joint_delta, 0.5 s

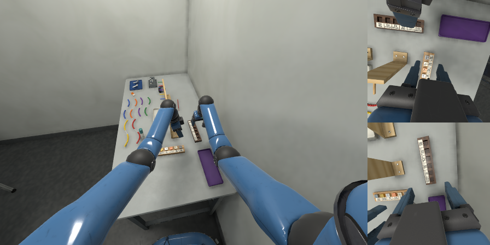R joints -2 45 55 1 -85 -5, 740 -183 191, 26 3 -97, 12 -99 0, 80. L joints -19 51 45 14 -90 -68, 671 -49 193, 1 -26 -97, -100 -4 0, 44. Torso joints 773. Base. Head -6 47. Camera 111 -9 879, 68 -8 -73, -11 -99 0

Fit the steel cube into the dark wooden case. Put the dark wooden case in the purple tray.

R500501511500489500500 L500501511500490503500 T450 B500500500 E499500
